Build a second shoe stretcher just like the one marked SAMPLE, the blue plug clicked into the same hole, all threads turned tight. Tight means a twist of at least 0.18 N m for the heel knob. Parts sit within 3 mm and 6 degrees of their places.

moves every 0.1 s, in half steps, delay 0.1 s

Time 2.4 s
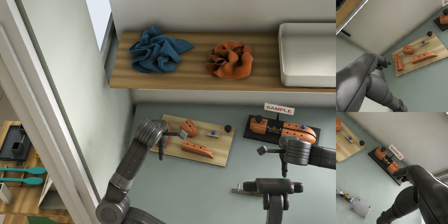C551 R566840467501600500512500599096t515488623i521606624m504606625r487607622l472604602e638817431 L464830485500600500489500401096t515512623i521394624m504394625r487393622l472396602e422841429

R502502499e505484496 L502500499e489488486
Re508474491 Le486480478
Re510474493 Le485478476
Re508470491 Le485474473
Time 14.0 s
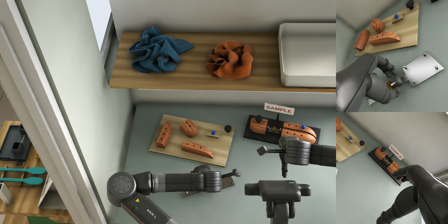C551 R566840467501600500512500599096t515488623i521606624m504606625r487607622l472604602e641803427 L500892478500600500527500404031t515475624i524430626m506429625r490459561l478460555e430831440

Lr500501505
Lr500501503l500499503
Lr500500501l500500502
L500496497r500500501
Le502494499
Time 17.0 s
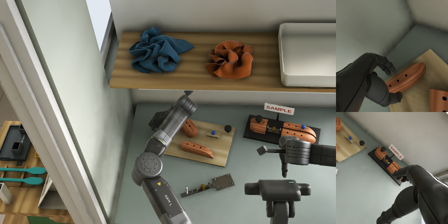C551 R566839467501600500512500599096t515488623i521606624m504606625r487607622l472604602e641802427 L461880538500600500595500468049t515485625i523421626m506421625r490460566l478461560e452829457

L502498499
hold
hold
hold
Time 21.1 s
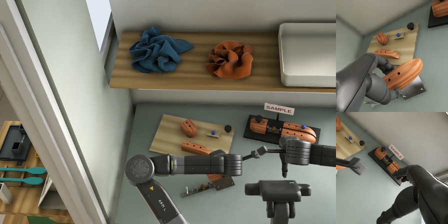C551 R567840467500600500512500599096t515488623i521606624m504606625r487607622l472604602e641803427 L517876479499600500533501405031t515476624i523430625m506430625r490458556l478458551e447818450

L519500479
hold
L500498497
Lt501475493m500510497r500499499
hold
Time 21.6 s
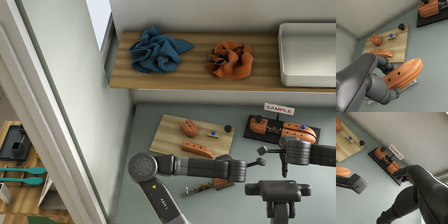C551 R566840467500600500512500599096t515488623i521606624m504606625r487607622l472604602e641803427 L520876477500600500529500404031t515476624i523430625m506430625r490457556l478458551e449817450

L500508497
L499524498499502498500
L498540501
L498548501499504498500
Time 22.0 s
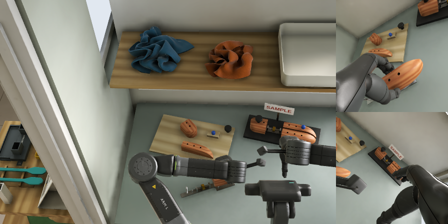C551 R567840467500600500512500599096t515488623i521606624m504606625r487607622l472604602e641803427 L520880477500600499528499404031t514476624i523430625m506430625r490457556l478458551e448819451

L499544498499502498500
L499536498
L500526497
L500522497
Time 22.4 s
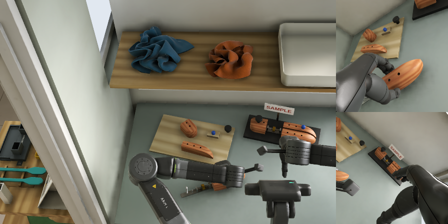C551 R566840467500600500512500599096t515488623i521606624m504606625r487607622l472604602e641803427 L519888477501600499528498404031t514476624i523430625m506430625r490457556l478458551e448824453

L500516497
Lt503475492
L502500499
hold
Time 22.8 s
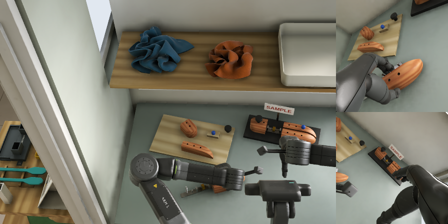C551 R566840467500600500512500599096t515488623i521606624m504606625r487607622l472604602e641803427 L519891477501600499528498404031t514476624i523430625m506430625r490457556l478458551e449825454

hold
Lt501487497i500507498m500505498
Lt500501500i500501500m500501500
Li500499500m500499500
Lt500501500i500498500m500498500
Lt500501500i500498500m500498500
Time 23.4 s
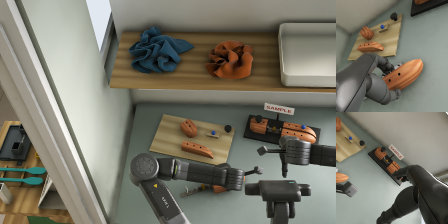C551 R566840467500600500512500599096t515488623i521606624m504606625r487607622l472604602e641803427 L519891477501600499528498404036t514478624i523428626m506428625r490457556l478458551e449825454

Lt500502500i500497500m500497500
Lt500507500i500495500m500495500r500502504l500501501
Lt501505500m500496500l501502505
Lr500502507l500501504
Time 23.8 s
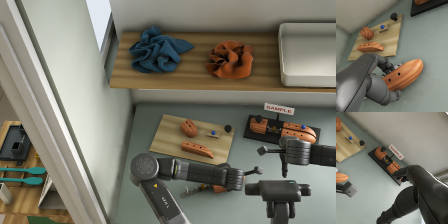C551 R566840467500600500512500599096t515488623i521606624m504606625r487607622l472604602e641803427 L519891477501600499528498404045t514483624i523423626m506423625r490459559l478460553e449825454

Ll500501503
L499496498r500500504l500500502
Lr500500502
Lr500500502l500500502
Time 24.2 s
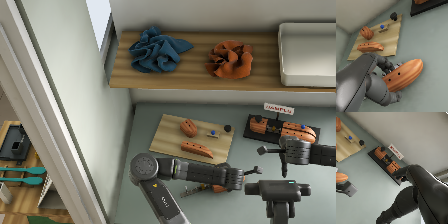C551 R566840467500600500512500599096t515488623i521606624m504606625r487607622l472604602e641803427 L519891477501600499528498404046t515484624i524422626m506423625r490460565l478460557e448825454

Lr500500502
L502496499l500500502
Le502494499
L502486499l501500501
L500470497
L493452508500506500500t500502500i500498500m500498500
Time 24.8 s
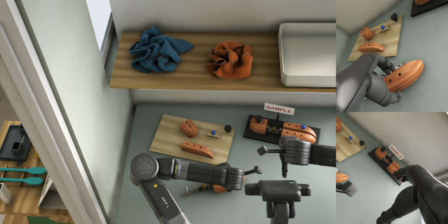C551 R566840467500600500512500599096t515488623i521606624m504606625r487607622l472604602e641803427 L519889477501600499527498404046t515484624i524422626m506423625r490460566l479460559e448823453

L482442526500512500500
L468448548500522500500
L455468568500530500500e443516460
L446486582501536502500e439530461
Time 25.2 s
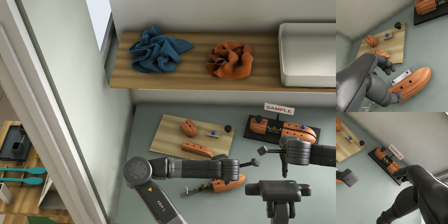C551 R566840467500600500512500599096t515488623i521606624m504606625r487607622l472604602e641803427 L514879486501600498514498401050t515486624i524421626m506421625r490460566l479460559e439824446

L442494587503540500500e446536463
L442496590503542500500e455536469
L444496589503540500500
L445496588503538500500
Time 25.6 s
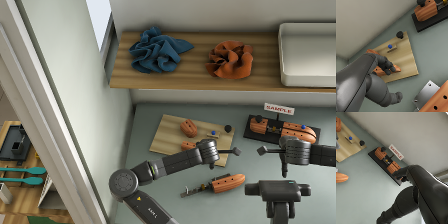C551 R566840467501600500512500599096t515488623i521606624m504606625r487607622l472604602e641803427 L502878503500600499487499401050t515486624i524421626m506421625r490459566l479460559e430830440

L446496582502538499500
L454496569502532499500
L466496552503524500500
L481496531503514500500
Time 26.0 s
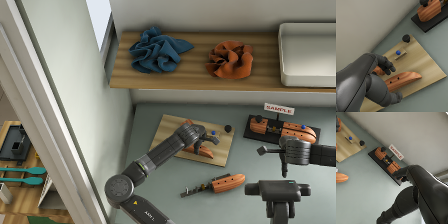C551 R566840467501600500512500599096t515488623i521606624m504606625r487607622l472604602e641803427 L493878518500600499466499406050t515486624i524421626m506421625r490459566l479460559e429834440

hold
L500496500502502499500
hold
hold
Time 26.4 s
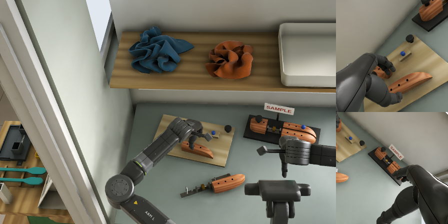C551 R566840467501600500512500599096t515488623i521606624m504606625r487607622l472604602e641803427 L492878520500600500463500407050t515486624i524421626m506421625r490459566l479460559e428835440

L502514499
L500530500
L502540499e500510503
L502536499t500497500i500503500m500503500e502504503
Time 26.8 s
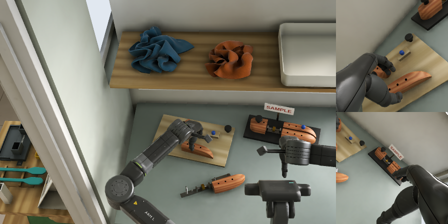C551 R566840467501600500512500599096t515488623i521606624m504606625r487607622l472604602e641803427 L492882520500600500463500407050t515486624i524421626m506421625r490459566l479460559e428836440

L502532499t500491500i500508500m500508500
L500526497t500488500i500512500m500512500
L500518497t500489500i500511500m500511500
Lt501493499i500504499m500503499r500500499
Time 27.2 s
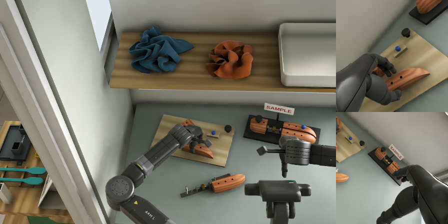C551 R566840467501600500512500599096t515488623i521606624m504606625r487607622l472604602e641802427 L492888520500600500463501407031t515477625i524431626m506431626r490459566l479460559e428837440

Lt502482495i499507498m500506497r500500497l500500498
Lt503471490i498512496m499511495
Lt503470489i498513496m499512495r500500497l501500497
Lt503470489i498516495m499515495r500500497
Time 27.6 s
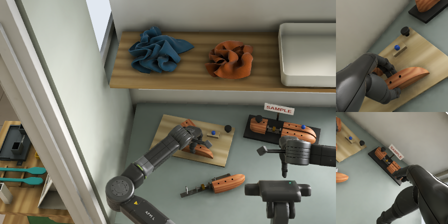C551 R566840467501600500512500599096t515488623i521606624m504606625r487607622l472604602e641802427 L492888520500600500463501407029t515475624i523431625m506431625r490460563l479460557e428837440

Ll501500498
Lr500500497l500500498
Li499516496l500500498
Lr499500497l500500498
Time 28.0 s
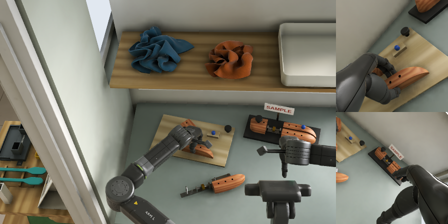C551 R566840467501600500512500599096t515488623i521606624m504606625r487607622l472604602e641802427 L492888520500600501463501407029t515475624i524431625m506431625r490460559l479460554e428837440

hold
Lr500499498l500499498
hold
L504492495498498501500
L507478492498496501500r499499499l500499499
L517464480497488502500
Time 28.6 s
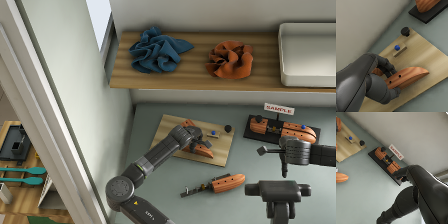C551 R566840467501600500512500599096t515488623i521606624m504606625r487607622l472604602e641802427 L492888520500600500464500407028t515474624i524431625m506431625r490459557l479459552e428837440

L532454462492476503500
L547456443490466503500r500498499
L557464433487460502500
L561474428485454503500e541456525
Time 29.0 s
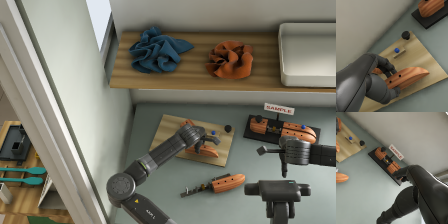C551 R566839467501600500512500599096t515488623i521606624m504606625r487607622l472604602e641802427 L498881512500600495481495402028t515474624i524431626m506431625r490457556l478458551e432831442

L561476425484452502500e547452527
L560478426484452502500e550456528
L557478429484456499500e552462526
L548484440487464499500e544464520
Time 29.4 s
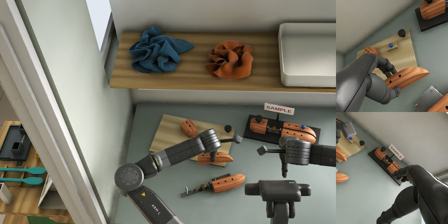C551 R566840467501600500512500599096t515488623i521606624m504606625r487607622l472604602e641803427 L511876496503599484516484403028t515474624i524431626m506431625r490457556l478458551e441823447

L536486454492472499500e535472514
L520492470494482499500
L509496486
L503496498497498500500
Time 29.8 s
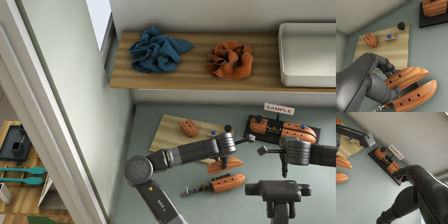C551 R566840467500600500512500599096t515488623i521606624m504606625r487607622l472604602e641802427 L516875489506598481529480407028t515474624i524431626m506431625r490457556l478458551e445819449

hold
hold
L501512494503502500500
L501528494508502501500
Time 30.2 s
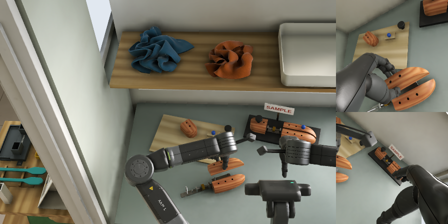C551 R566840467500600500512500599096t515488623i521606624m504606625r487607622l472604602e641802427 L517875489506598481529480406028t515474624i524431626m506431625r490457556l478458551e446819449

L501540494511502502500
L501540494511502502500
L500534497
L500528497
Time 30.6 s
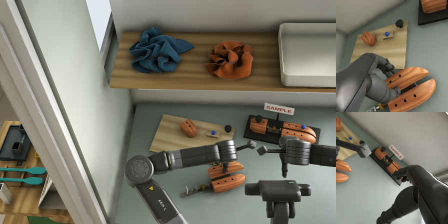C551 R566840467500600500512500599096t515488623i521606624m504606625r487607622l472604602e641802427 L517883489505599487528486405028t515474624i524431626m506431625r490457556l478458551e445823450

L502518499
L500514497
hold
hold
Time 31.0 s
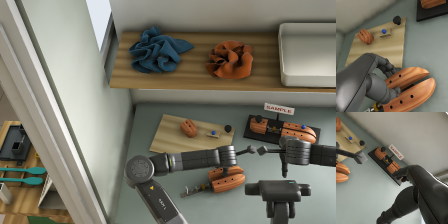C551 R566840467500600500512500599096t515488623i521606624m504606625r487607622l472604602e641802427 L517887489505599487528486405028t515474624i524431626m506431625r490457556l478458551e445824451

hold
L502484499
L502472499
L502462499e502482493
